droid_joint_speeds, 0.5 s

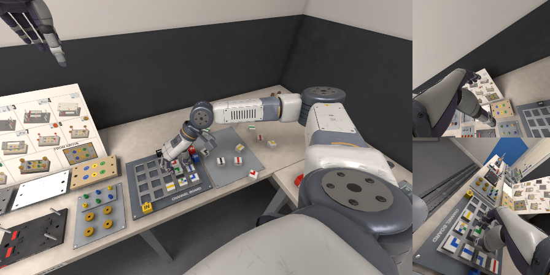R joints 69 64 -83 115 96 -50 -33, 451 -179 921, 0 0 -100, 24 97 0, 24, tips 15 28 125, 23 67 125, 7 67 125, -10 42 58, -22 41 52. L joints 111 5 -72 65 69 -97 56, 624 -31 1295, 0 0 -100, -100 0 0, 96, tips 15 12 123, 21 -106 124, 4 -106 125, -13 -107 122, -28 -104 102. Torso joints 716. Base. Camera 114 -49 1429, 56 -42 -71, -61 -79 0

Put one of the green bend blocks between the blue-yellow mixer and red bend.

[-0.10, -0.02, -0.03, -0.05, -0.05, 0.08, -0.06, 0.90, 0.000, 0.000, 0.000, 0.000, 0.000, 0.000, 0.000, 0.000, 0.000, 0.000, 0.000, 0.000, 0.000, 0.000, 0.000, 0.00, 0.00, 0.00, 0.00, 0.00, 0.00, 0.00, 0.00, 0.000, 0.000, 0.000, 0.000, 0.000, 0.000, 0.000, 0.000, 0.000, 0.000, 0.000, 0.000, 0.000, 0.000, 0.000, 0.000, 0.000, 0.000, 0.000]
